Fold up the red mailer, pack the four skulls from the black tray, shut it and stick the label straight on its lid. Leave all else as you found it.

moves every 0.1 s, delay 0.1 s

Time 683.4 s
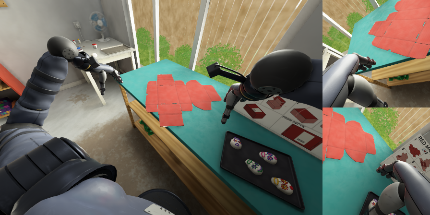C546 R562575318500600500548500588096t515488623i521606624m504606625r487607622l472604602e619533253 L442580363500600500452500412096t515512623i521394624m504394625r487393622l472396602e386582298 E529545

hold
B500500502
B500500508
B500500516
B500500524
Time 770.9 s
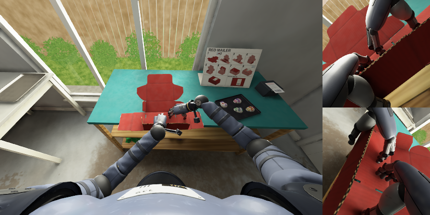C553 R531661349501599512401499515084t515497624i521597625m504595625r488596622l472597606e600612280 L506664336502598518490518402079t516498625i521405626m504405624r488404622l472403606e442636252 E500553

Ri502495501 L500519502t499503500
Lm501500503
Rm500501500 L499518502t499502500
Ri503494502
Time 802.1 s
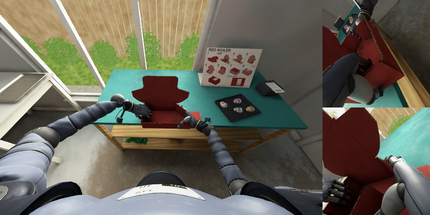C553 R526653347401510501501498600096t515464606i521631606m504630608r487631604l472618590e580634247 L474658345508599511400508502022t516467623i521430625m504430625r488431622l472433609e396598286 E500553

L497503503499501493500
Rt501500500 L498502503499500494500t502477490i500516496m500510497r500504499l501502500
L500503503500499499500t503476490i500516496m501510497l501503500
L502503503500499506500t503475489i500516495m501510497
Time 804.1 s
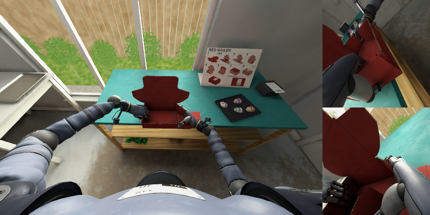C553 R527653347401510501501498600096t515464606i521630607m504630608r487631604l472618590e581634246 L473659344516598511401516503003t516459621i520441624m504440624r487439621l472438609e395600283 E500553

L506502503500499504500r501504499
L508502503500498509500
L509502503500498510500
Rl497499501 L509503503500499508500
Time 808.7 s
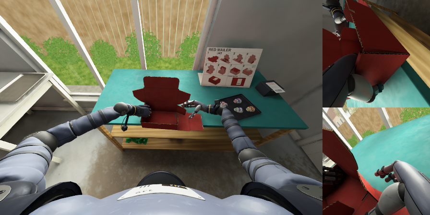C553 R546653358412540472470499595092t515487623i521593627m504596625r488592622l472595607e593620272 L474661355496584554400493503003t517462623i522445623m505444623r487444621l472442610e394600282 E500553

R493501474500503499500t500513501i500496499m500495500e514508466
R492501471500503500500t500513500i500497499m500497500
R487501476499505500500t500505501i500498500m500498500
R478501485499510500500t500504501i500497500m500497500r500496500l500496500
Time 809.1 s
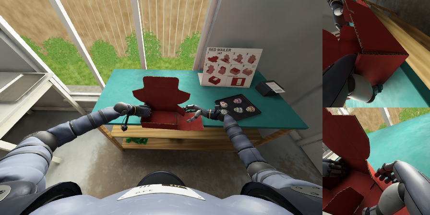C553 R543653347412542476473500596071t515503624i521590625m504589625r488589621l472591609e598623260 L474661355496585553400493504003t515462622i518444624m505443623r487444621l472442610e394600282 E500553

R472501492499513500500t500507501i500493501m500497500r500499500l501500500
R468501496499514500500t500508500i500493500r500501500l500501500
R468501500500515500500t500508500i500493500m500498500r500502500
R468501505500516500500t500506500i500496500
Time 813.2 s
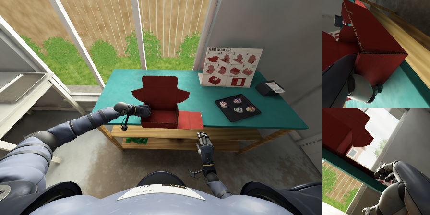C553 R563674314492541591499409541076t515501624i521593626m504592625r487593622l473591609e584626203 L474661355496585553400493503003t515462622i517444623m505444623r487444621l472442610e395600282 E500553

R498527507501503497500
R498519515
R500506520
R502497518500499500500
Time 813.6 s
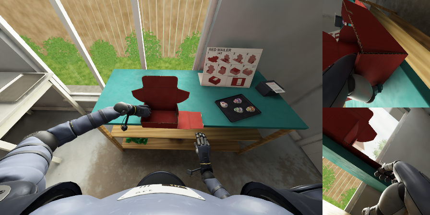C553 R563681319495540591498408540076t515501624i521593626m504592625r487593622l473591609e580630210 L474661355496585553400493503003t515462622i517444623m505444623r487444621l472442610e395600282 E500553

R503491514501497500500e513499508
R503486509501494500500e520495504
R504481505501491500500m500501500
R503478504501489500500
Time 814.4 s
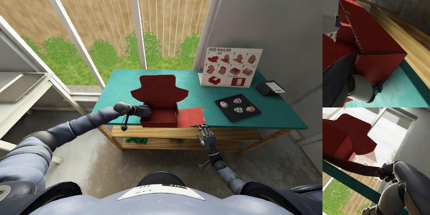C553 R563664325468537587487407535078t515500624i521593626m504594625r487594622l473593608e599623215 L474661355496584553400493504003t515462622i517444623m505444623r487445621l472442610e395600282 E500553

R495472511500480500500t500498500i500502500m500504500r500502500l499504498
R489475510499481499500
R483478510498483498500t500498500i500503500m500503500r500502500l499504498
R480480511498485498500m500501500
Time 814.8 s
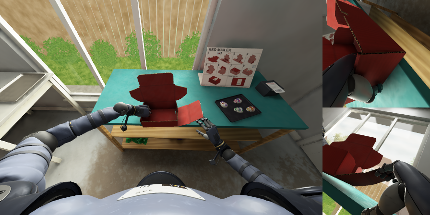C553 R558652329445539574476408531082t515498624i521594626m504597625r487596622l473593608e615614226 L474661355497584554400494504003t515462622i517444623m505444623r487445621l472442610e394600282 E500553

R479481511498485498500t500498500i500504499r500502500l499505498
R479482511499485497500i500504499
R479484512500485496500t500498500i500505499m500501500r500502500l500505498
R480491512505486493500i500505499
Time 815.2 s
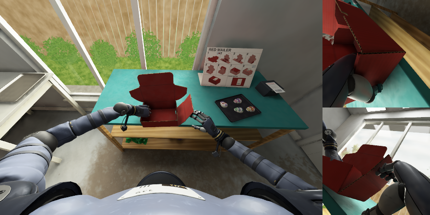C553 R549644333431543559466410526086t515496624i521597625m504598625r487598622l472597606e621609238 L474661355497584554400494504003t515462622i517444623m505444623r487445621l472442610e394600282 E500553

R481498512511487489500t500498500i500505499m500502500r500502500l500502499
R480501513514488487500t500499500i500504500m500501500
R481502513515488487500t500499500i501503500m500502500r500502500
R481503513515488487500m500501500
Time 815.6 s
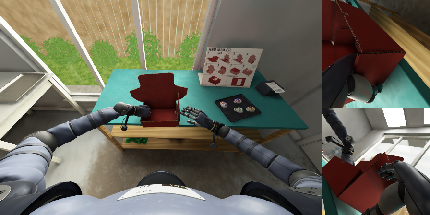C553 R540643337428545552448415502092t515494624i521603625m504599625r487600622l472600605e620608250 L474661355496584554400493503003t515462622i517444623m505444623r487445621l472442610e394600282 E500553

R481503513515489487500t500498500i501501500m500502500r500502500l500502499
R480503513515489487500
R479503513515488487500m500502500r500502500
R479503513514489486500i502498501
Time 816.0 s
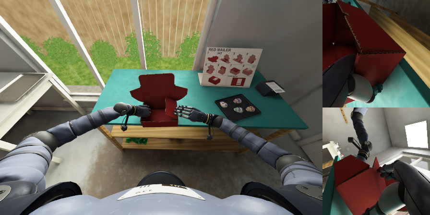C553 R531643343427547550435429472096t515492624i520605624m504601625r487602622l472601604e616607263 L474661355496584554400493503003t515462622i517444623m505444623r487445621l472442610e394600282 E500553

R479504512512491487500t500502500i501497501m500498500r500498500l500498501
R481502508508495491500i501495501
R485501505503500494500t500504501i500498501m500499500r500496500l500497501
R491501503t500506502i500498501
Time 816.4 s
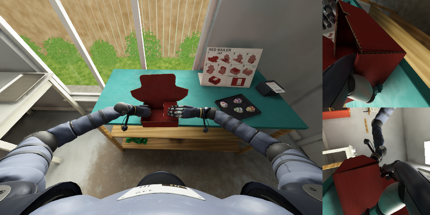C553 R524644346429550550430445455093t515493624i521603625m504600625r487601622l472600605e612606273 L474661355495584554400493503003t515462622i517444623m505444623r487445621l472442610e395600282 E500553

R496501502t500501500i500497500m500499500r500501500l500501500
Rt500503501m500499500r500499500l499505497
Rt500508502i501496501m500498500r500497500l500499501
Rt500510502i501500500l500496502
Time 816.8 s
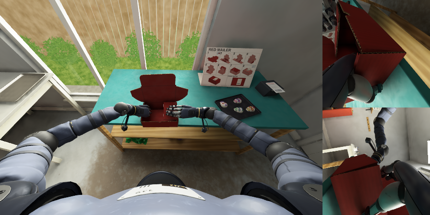C553 R522644346431551551428447456092t515492624i520599626m504600625r487599622l472601604e612605273 L474661355495584554400492503003t515462622i517444623m505444623r487445621l472442610e394600282 E500553

hold
hold
hold
R499502505496502496500t502508502
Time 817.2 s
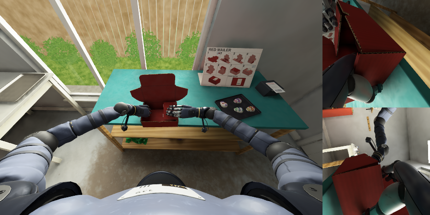C553 R522644347431552551427447456089t514494624i521599626m504599625r487596622l472596606e612605273 L474661355495584554400492503003t515462622i517444623m505444623r487445621l472442610e394600282 E500553

R499504508493505492500
R500505509493506490500
R500506509492506490500t500504501i500499500
R499507507491506490500t500501500
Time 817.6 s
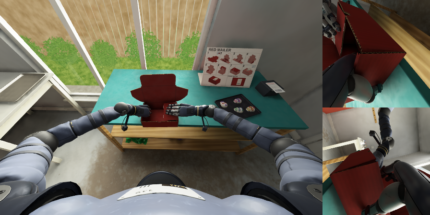C553 R523646349442564551418453466083t516500626i521599626m504599625r487596622l472596606e614601276 L474661355495584554400492503003t515462622i517444623m505444623r487445621l472442610e395600282 E500553

R500507504490507489500t499500500
R500507502490507488500
R500507501489507488500
R500507500489506489500t500501500
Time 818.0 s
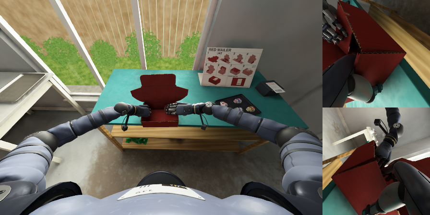C553 R523649350457578546410462479081t515500626i521595627m504599625r487596622l472596606e616592282 L474661355495584554400492503003t515462622i517444623m505444623r487445621l472442610e395600282 E500553

R501505501493503493500
R500503501
hold
R500501501 L500501501500500500500
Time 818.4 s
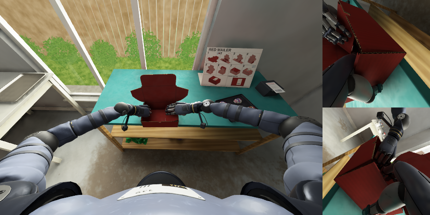C553 R524651349468586539405470488080t515501626i520595627m504599625r487596622l472596606e616585288 L474661355494584554400492502003t515462622i517444623m505444623r487445621l472442610e395600282 E500553

hold
hold
hold
hold
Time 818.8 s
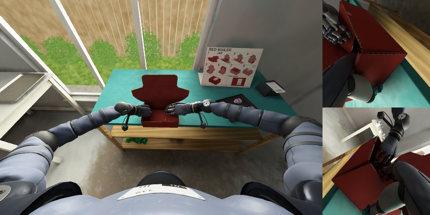C553 R524651349468586539405470488080t515501626i521595627m504599625r487596622l472596606e616585287 L474661355493584553400491502003t515462622i517444623m505444623r487445621l472442610e395600282 E500553

hold
hold
R499503500497501498500 L498506499500501498500
R500505499494503495500 L497510499500502497500
R500507499491504492500 L497511498
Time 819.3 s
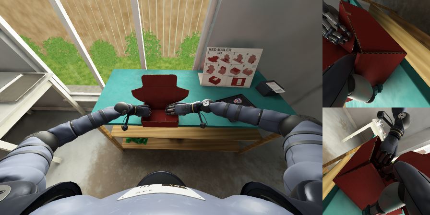C553 R524652349470588537405472490080t515501626i520595627m504599625r487596622l472596606e615584288 L474661355495584553400492503003t515462622i517444623m505444623r487445621l472442610e395600282 E500553

R500509499489504489500
R502510500488503489500
R503510500488502489500
R503510499489502490500
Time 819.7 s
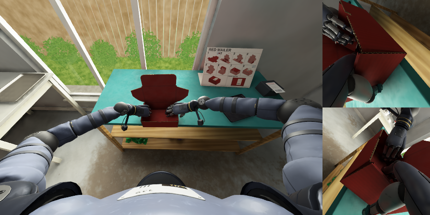C553 R525656348485596523401485499080t515501626i520595627m504599625r487596622l472596606e611574297 L474661355496585553400493503003t514462622i517444623m505444623r487445621l472442610e395600282 E500553

R502509500490502491500
R502507500493501493500t500501500
R502504500497500496500t500502500i500502499m500499500
R503503500499500497500t500503500i500501499
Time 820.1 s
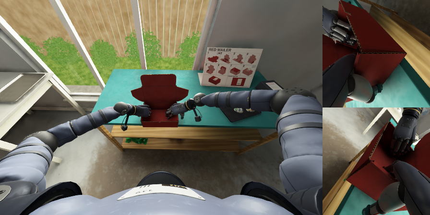C553 R527659347497599511400497502080t515502626i520595627m504599625r487596622l472596606e605568303 L474661355496585553400493503003t514462622i517444623m505444623r487445621l472442610e395600282 E500553

R502503501t500504500i501500500m500498500
R502502501500500500500i501500500r500499500
R503502500500500502500t500502500i500499500
R503501500500500504500t500501500m500499500r500498500l500499501
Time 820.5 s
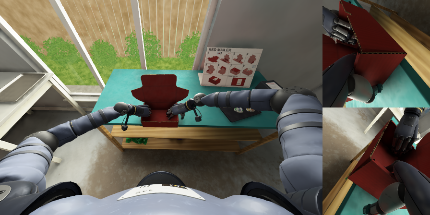C553 R528659346498599511400498502075t515506626i521595627m504597625r487596622l472596606e604568304 L474661355496585553400493503003t514462622i517444623m505444623r487445621l472442610e395600282 E500553

R504501501500499506500t500501500m500499500
R504500501500499507500t500499500i501500499
R504500501500499507500t500500499i501501499
R504500501500499507500t500501500i500501499m500499500
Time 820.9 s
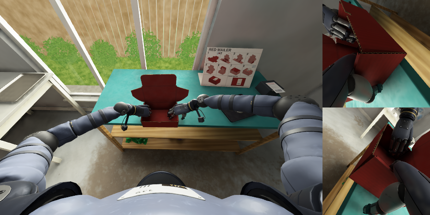C553 R529659346489599511401489501072t515506626i521592628m504596625r487594622l473594607e608573300 L474661355496585553400493503003t514462622i517444623m505444623r487445621l472442610e395600282 E500553

R504500501500500506500t500503500i500500499l500501500
R501500502500500500500t500505500i500499499m500497500r500498500l500499500
R500501502500501494500t500506500i500498499
R498501502500501491500t500506500i500499499l500499500
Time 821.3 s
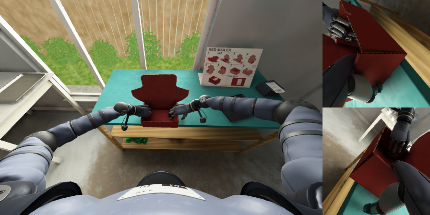C553 R529659346486599510401486501067t515510626i521590628m504594625r487593622l473594607e610576298 L474661355496585553400493503003t514462622i517444623m505444623r487445621l472442610e395600282 E500553

R497502502500501491500t500506499i500498498m500497500r500498500l500499501
R498502502500501494500t500506499i500498498m500497500
R499501501500500498500t500507499i500496498m500496500r500497500l500498501
Rt501512497i500488498m500490499r500492500l500496502
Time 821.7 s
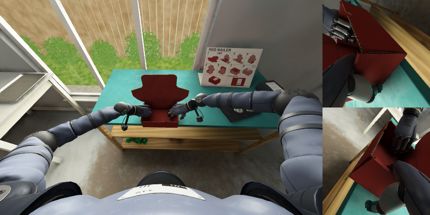C553 R529659346497599511400497502057t515517625i521589627m504591625r487591622l473593608e606569302 L474661355496585553400493503003t514462622i517444623m505444623r487445621l472442610e395600282 E500553

Rt501514496i500484498m500488499r500489500
Rt501514496i500483498m500488499r500489500
Rt501513496i500483498m500489499r500489500
R501502501500500501500t500511497i500483498m500489499r500491500l499502499
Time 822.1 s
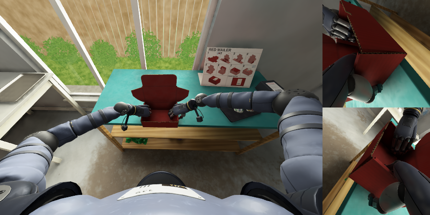C553 R529659346496599511400496502032t517532621i521580625m504580625r488580622l473587610e606569302 L474661355496585553400493503003t514462622i517444623m505444623r487445621l472442610e395600282 E500553

R503501501500500504500t500510497i500484497m500490498r500492500
R505501502500499507500t501512496i500484497m500490499r500497499
R505500502500499508500t501514496i500484497m500490499r500496499
R505500501500499508500t501514496i500484497r500496499
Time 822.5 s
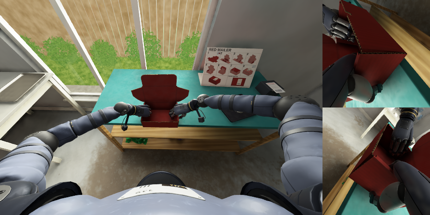C553 R529659346489599511401489501021t517537620i521573625m504573625r487573622l473586610e608573300 L474661355496585553400494503003t514462622i517444623m505444623r487445621l472442610e395600282 E500553

R505500502500500507500t501516495i499484497m500491498
Rt501517493i499484496m500490497r500497500l500502499
R501499503500501498500t502519492i499483496r500497500
R499500503500502493500t502521491i500483495m501490497r500497500
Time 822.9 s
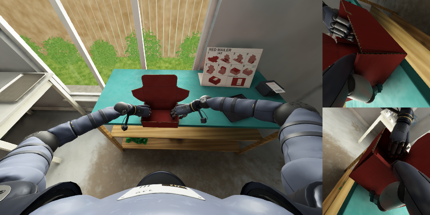C553 R530659346484598510401484500015t517539621i521569625m504569625r487570621l473587610e610577296 L474661355496585553400493503003t514462622i517444623m505444623r487444621l472442610e395600282 E500553

R497501502500502491500t502521490i500483495r500496499
R497502502500502492500t502522490i499483495m501491498r500496499l499502499
R497502502500501495500t502523489i499483495m500491498l499504499
Rt502524487i499488496m500491497
